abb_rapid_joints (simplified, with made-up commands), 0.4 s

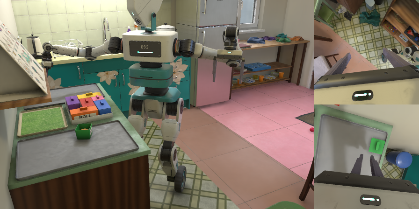R joints 126 123 -101 82 -113 93 1, 172 -766 90, 17 -17 -97, -69 -73 1, 28. L joints 126 122 -84 128 -83 115 -172, 225 500 221, 26 0 -97, 0 -100 0, 128. Torso joints 332. Base. Camera 1669 563 675, -88 -28 -39, -30 95 -2
T_ROB_R: MoveAbsJ [126.4,123.3,-100.9,82.1,-113.4,92.7,0.7], v10, fine, tool0;
T_ROB_R: g_MoveTo 28.1;
T_ROB_L: MoveAbsJ [125.6,121.6,-83.6,128.2,-83.3,115.3,-172.3], v10, fine, tool0;
T_ROB_L: g_MoveTo 128.0;
Set_torso [332.5];
Set_base [0.0,0.0,0.0];

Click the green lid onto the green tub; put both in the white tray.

T_ROB_R: MoveAbsJ [127.5,120.9,-101.0,70.7,-114.4,88.7,-2.9], v150, fine, tool0;
T_ROB_L: MoveAbsJ [125.5,121.7,-83.6,128.3,-83.4,115.3,-172.4], v10, fine, tool0;
